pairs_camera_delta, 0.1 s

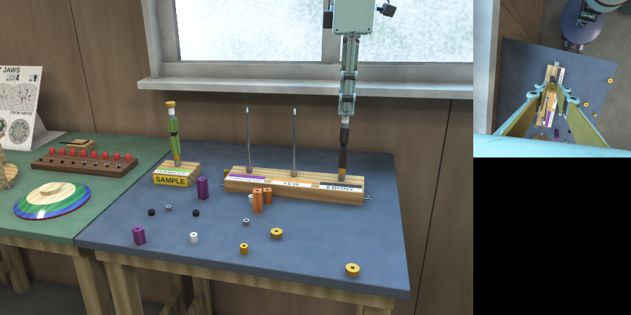R 255 -126 936, 4 91 41, -22 41 -89, 25. Base. Camera 515, -5 -91 -41

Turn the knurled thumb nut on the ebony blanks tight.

position x=+1 y=+0 z=+0 rotation rx=+0.1 ry=+8.4 rz=+3.3 grip=+15 | base forward=+0 left=+0 turn_left=+0.0
